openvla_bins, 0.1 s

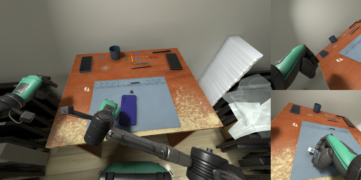R -141 110 505, -32 50 81, 28 -76 58, 4, tips 17 32 107, 18 59 108, 6 44 67, -10 41 60, -21 40 54. L -359 -16 499, 12 2 99, -15 99 0, 0, tips 21 -44 80, 17 -48 125, 6 -44 74, -10 -40 67, -22 -39 60. Base. Head 0 44. Camera 1259, 0 -60 -80

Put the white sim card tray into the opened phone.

136 125 130 128 125 125 4 128 128 128 128 128 128 128 128 128 128 128 128 128 128 128 128 128 128 128 128 128 0 128 128 128 128 128 128 128 128 128 128 128 128 128 128 128 128 128 128 128 128
